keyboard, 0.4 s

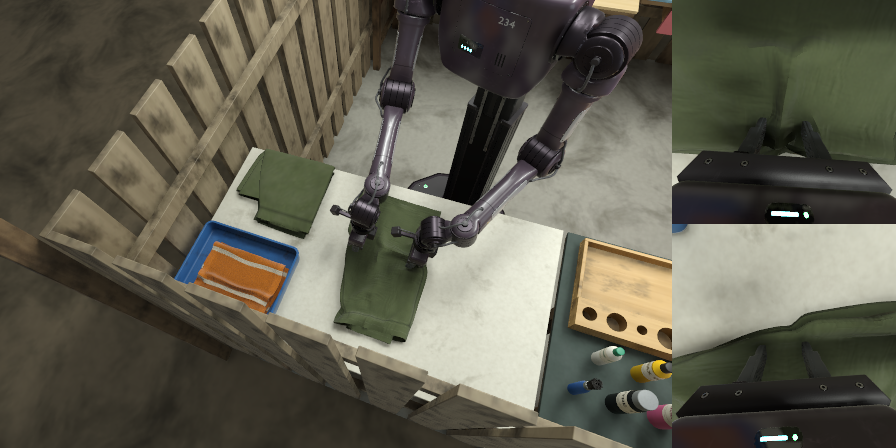R -40 1188 542, -13 99 5, 35 0 94, 50. L 124 1192 482, -19 98 7, 34 0 94, 50. Base. Camera 1211, -8 89 45, 100 9 0

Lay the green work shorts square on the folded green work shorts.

R> z12 L> a1 z12
